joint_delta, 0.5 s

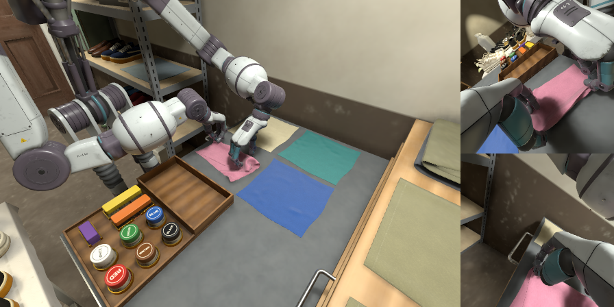R joints 22 12 -61 105 28 -66 -15, 344 228 34, -1 0 -100, 20 98 0, 0, tips 23 66 148, 30 81 153, 6 65 152. L joints 29 39 -40 95 73 -80 -79, 510 191 33, 4 9 -99, 32 94 10, 52, tips 21 -22 153, 30 -94 154, 6 -94 154. Torso joints 562. Base. Camera 804 -412 606, -39 66 -64, 87 50 -2

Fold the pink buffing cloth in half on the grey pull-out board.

Rt500505497i500494498m500499499 L497499499494498505494501t500500500i499500500m500500500 B500500500
